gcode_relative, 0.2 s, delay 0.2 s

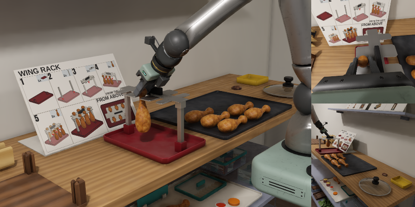R 463 315 197, 68 0 -73, 1 -100 1, 33. Camera -421 1143 514, 68 -68 -29, -71 -70 -3

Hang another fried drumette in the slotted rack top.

G91 G1 X0.0 Y1.1 Z0.0 A0.0 B0.0 C0.0 S47.9
